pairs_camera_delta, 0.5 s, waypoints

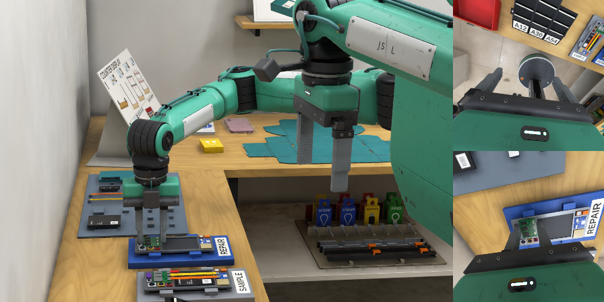R -153 174 1531, -1 96 29, 99 -2 11, 34. L 129 24 1024, -1 96 29, -28 -28 92, 110. Camera 649, 1 -96 -29

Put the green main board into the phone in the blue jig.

R: position x=+1 y=-10 z=-2 rotation rx=+0.4 ry=-0.2 rz=+0.1 grip=+5 | L: position x=+0 y=+0 z=+0 rotation rx=+0.0 ry=+0.0 rz=+0.0
